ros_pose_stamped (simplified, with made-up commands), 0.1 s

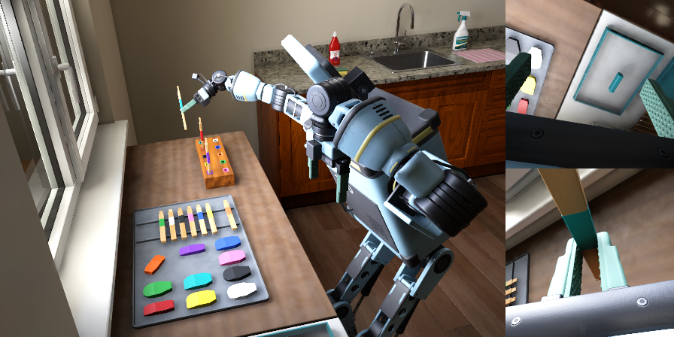R 430 -823 236, 88 2 -48, -18 -91 -37, 17. L 353 238 386, 0 0 -100, 0 100 0, 110. Base. Camera 818 999 903, -31 -83 -47, -92 38 -6
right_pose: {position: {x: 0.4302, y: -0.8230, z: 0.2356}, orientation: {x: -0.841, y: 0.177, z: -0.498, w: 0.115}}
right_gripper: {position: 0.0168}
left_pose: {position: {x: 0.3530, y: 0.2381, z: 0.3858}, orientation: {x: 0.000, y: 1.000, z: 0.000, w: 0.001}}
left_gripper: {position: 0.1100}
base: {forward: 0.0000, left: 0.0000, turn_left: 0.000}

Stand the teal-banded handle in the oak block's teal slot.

right_pose: {position: {x: 0.3758, y: -0.8446, z: 0.1983}, orientation: {x: -0.854, y: 0.109, z: -0.508, w: 0.011}}
right_gripper: {position: 0.0000}
left_pose: {position: {x: 0.3533, y: 0.2384, z: 0.3854}, orientation: {x: 0.000, y: 1.000, z: 0.001, w: 0.000}}
base: {forward: 0.0002, left: -0.0002, turn_left: 0.000}
